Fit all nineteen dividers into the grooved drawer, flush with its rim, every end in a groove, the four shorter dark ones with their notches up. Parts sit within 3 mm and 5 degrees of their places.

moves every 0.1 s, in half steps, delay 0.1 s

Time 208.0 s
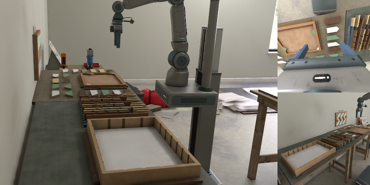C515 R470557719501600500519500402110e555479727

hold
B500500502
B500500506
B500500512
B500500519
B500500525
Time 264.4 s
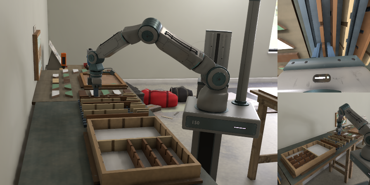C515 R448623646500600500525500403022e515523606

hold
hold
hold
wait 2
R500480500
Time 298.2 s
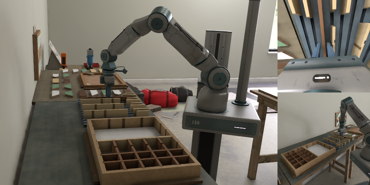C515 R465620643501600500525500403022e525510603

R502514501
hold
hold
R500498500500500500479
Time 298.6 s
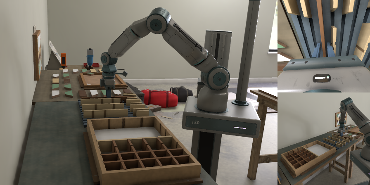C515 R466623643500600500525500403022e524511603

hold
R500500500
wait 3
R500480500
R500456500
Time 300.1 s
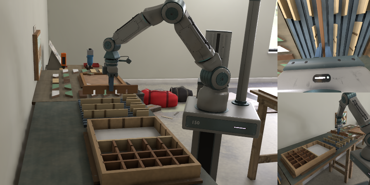C515 R471602623500600501525500403009e540498592

R532500383
R532500383
R532498383
R531500384499500502500
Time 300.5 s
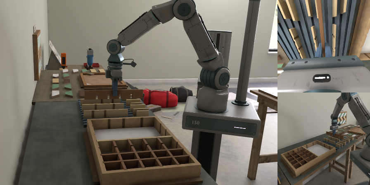C515 R478602599500600501525501403009e549494583

R531500384
R531500384
R532500383
R532500383e530504455
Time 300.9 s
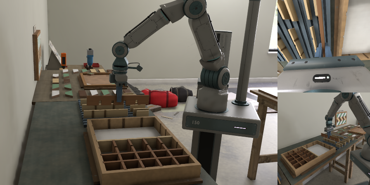C515 R484602576499600501525501403009e557493576

R532500383e528508454
R531500384e527510456
R531498384
R531498384
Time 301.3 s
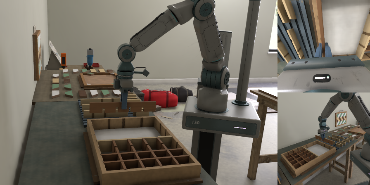C515 R491602552499600501525501403009e563494567

R532500383
R532500383497500501500
R531500384
R531500384
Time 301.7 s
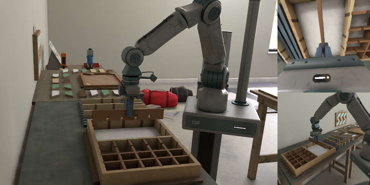C515 R498602529499600500525501403009e567498558

R531504384
R532506387
R529514401
R523520419499500502500
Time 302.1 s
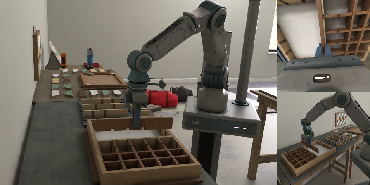C515 R504603506499600500525500403009e570504548

R513524450
R506524478
R500516496
hold
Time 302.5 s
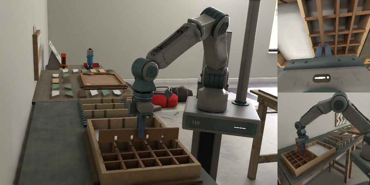C515 R508607494498600500525500403009e571509542

hold
hold
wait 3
R500506500
R500514500
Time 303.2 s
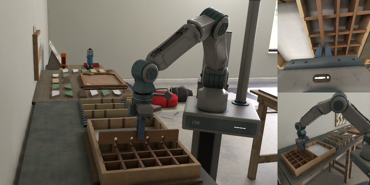C515 R507608494498600500525500403009e571510542

R500518500
R500516500
R502512501501500498500
R503508502
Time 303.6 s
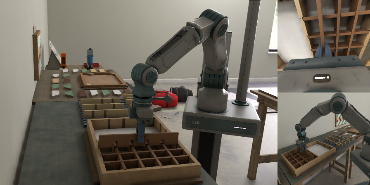C515 R508611494498600500525500403009e570511541

R502506501501500498500
R500508500502500497500
R499514502
R498522499
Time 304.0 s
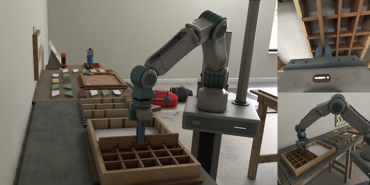C515 R508613494501600501525501403009e569512540

R500524500
R500528500
R500526500
R500524500
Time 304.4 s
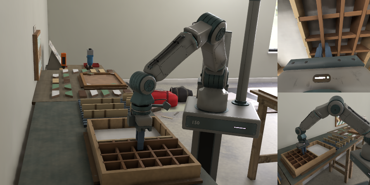C515 R508619494501600501525501403009e568514539

R500516500
R500512500e502508492
hold
hold
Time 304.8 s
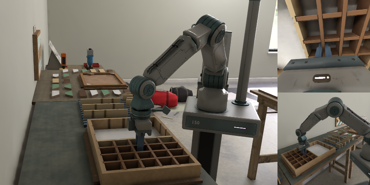C515 R508622494500600501525501403009e567516537

hold
R500500500500500500513
hold
hold
hold
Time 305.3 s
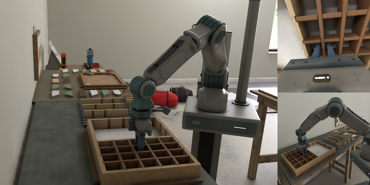C515 R508622494500600501525501403022e568516537

R500496500
R500480500
R500460504
R493442524
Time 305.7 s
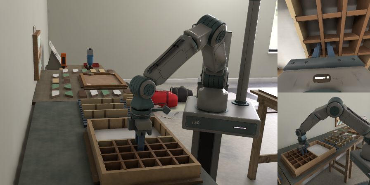C515 R508620494500600501525501403022e568516537

R485436547
R474446577
R469466600
R464484613
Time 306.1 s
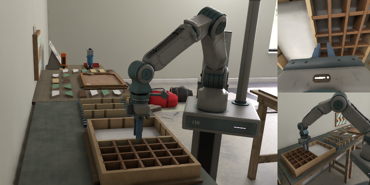C515 R505609502500600501525501403022e569508544

R463494614
R463498614
R465500614
R464500615
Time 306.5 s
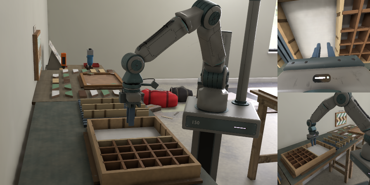C515 R497607525500600501525501403022e565501555

R464500615
R464500615e475490536
R465500614
R464500613
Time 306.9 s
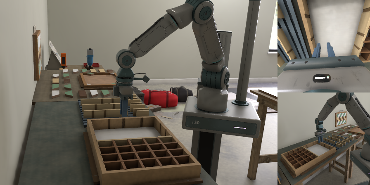C515 R490607549501600501525501403022e560497564

R463500614
R463500614
R464500615
R464500615
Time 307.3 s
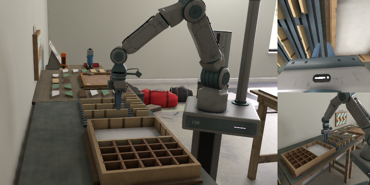C515 R482607571501600501525500403022e553496572

R464500615
R465500614
R465498614
R463498614
